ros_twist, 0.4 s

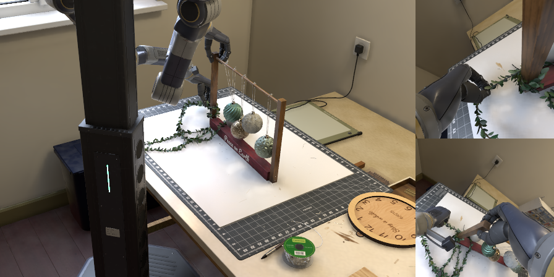R 408 -203 350, 1 0 -100, 65 -76 0, 13, tips 18 33 124, 21 62 126, 4 59 124, -13 57 122, -28 59 109. L 504 -157 112, -15 -13 -98, -67 75 0, 0, tips 16 -41 124, 22 -52 126, 6 -52 126, -12 -47 122, -28 -49 109. Camera -1386 -539 1088, 84 17 -51, 21 -98 3

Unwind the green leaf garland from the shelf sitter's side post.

right_twist: {linear: {x: 0.002, y: 0.002, z: 0.000}, angular: {x: 0.00, y: 0.00, z: 0.00}}
right_gripper: {position: 0.000}
right_thumb: {thumb_x: -0.005, thumb_y: -0.013, thumb_z: 0.005}
right_index: {index_x: 0.000, index_y: 0.006, index_z: 0.004}
right_middle: {middle_x: 0.000, middle_y: 0.003, middle_z: 0.003}
right_ring: {ring_x: 0.000, ring_y: 0.000, ring_z: 0.000}
right_little: {little_x: 0.000, little_y: 0.000, little_z: 0.000}
left_twist: {linear: {x: 0.033, y: 0.047, z: 0.012}, angular: {x: 0.13, y: -0.12, z: 0.18}}
left_gripper: {position: 0.000}
left_thumb: {thumb_x: 0.000, thumb_y: 0.000, thumb_z: 0.000}
left_index: {index_x: 0.000, index_y: 0.000, index_z: 0.000}
left_middle: {middle_x: 0.000, middle_y: 0.000, middle_z: 0.000}
left_ring: {ring_x: 0.000, ring_y: 0.000, ring_z: 0.000}
left_little: {little_x: 0.000, little_y: 0.000, little_z: 0.000}
